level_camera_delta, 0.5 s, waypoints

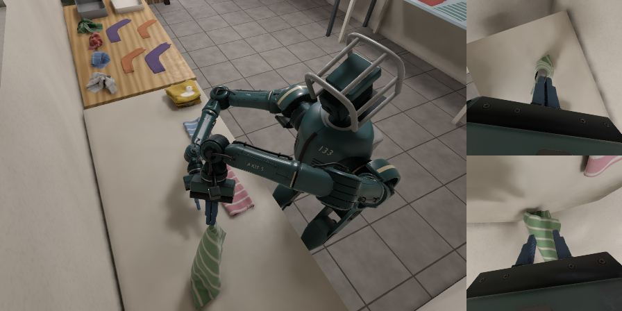R -96 910 516, 26 35 -90, 96 -1 28, 34. L -53 698 352, -7 88 -47, -99 0 16, 2. Base. Camera 1879, 1 77 64, 100 -1 0

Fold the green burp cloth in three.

R500502499500500500500 L497489526498494501498 B500500500
